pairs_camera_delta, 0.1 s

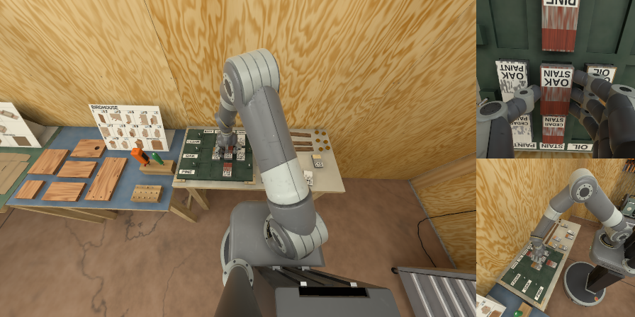R -58 -45 966, 0 50 86, -100 -3 2, 45, tips 0 -35 176, 30 34 178, 0 33 178, -30 33 178. Base. Camera 878, 0 -50 -87

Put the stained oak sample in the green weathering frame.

position x=+0 y=+1 z=+0 rotation rx=+0.2 ry=-0.2 rz=+0.1 grip=-15 thumb thumb_x=+0 thumb_y=+12 thumb_z=-3 index index_x=+0 index_y=-7 index_z=-2 middle middle_x=+0 middle_y=-7 middle_z=-1 ring ring_x=+0 ring_y=-7 ring_z=-2 | base forward=+0 left=+0 turn_left=+0.0
